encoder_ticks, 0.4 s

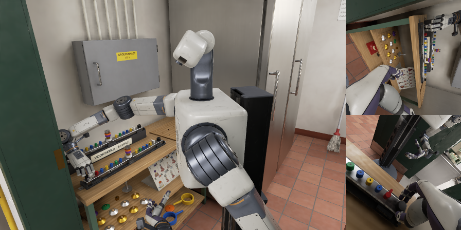R joints 83 31 -106 51 -51 92 54, 568 -242 50, 0 1 -100, -78 62 1, 27, tips 15 26 125, 24 68 125, 6 68 125, -10 40 65, -21 40 58. L joints -36 8 -15 122 77 -64 45, 215 -46 53, -29 -92 26, -64 38 66, 96, tips 15 12 123, 21 -106 124, 4 -106 125, -13 -107 122, -28 -104 102. Torso joints 692. Base. Camera 177 641 662, -5 -94 -34, -100 7 -4
2987,2399,847,2634,1463,3093,2661,27,15,26,125,24,68,125,6,68,125,-10,40,65,-21,40,58,1643,2135,1881,3435,2926,1321,2558,96,15,12,123,21,-106,124,4,-106,125,-13,-107,122,-28,-104,102,692,0,0,2048

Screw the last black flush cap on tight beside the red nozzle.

2988,2400,847,2636,1463,3090,2668,7,15,31,125,24,63,125,6,64,125,-10,40,66,-21,39,59,1643,2136,1881,3436,2926,1321,2559,96,15,12,123,21,-106,124,4,-106,125,-13,-107,122,-28,-104,102,692,0,0,2048
